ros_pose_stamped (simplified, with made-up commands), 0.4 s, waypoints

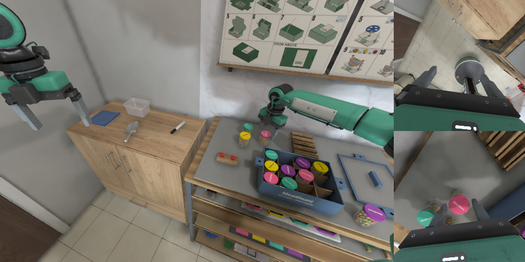R 663 -424 77, 1 -1 -100, -89 -45 0, 62. L 501 284 333, 0 0 -100, 0 -100 0, 110. Base. Camera 140 -12 568, 76 -10 -64, -14 -99 0
right_pose: {position: {x: 0.6634, y: -0.4235, z: 0.0770}, orientation: {x: 0.851, y: -0.525, z: 0.005, w: 0.001}}
right_gripper: {position: 0.0616}
left_pose: {position: {x: 0.5007, y: 0.2840, z: 0.3333}, orientation: {x: 1.000, y: 0.000, z: -0.001, w: 0.000}}
left_gripper: {position: 0.1100}
base: {forward: 0.0000, left: 0.0000, turn_left: 0.000}

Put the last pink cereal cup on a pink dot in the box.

right_pose: {position: {x: 0.6631, y: -0.4238, z: 0.0775}, orientation: {x: 0.851, y: -0.525, z: 0.005, w: 0.001}}
right_gripper: {position: 0.0436}
left_pose: {position: {x: 0.5007, y: 0.2840, z: 0.3332}, orientation: {x: 1.000, y: 0.000, z: -0.001, w: 0.000}}
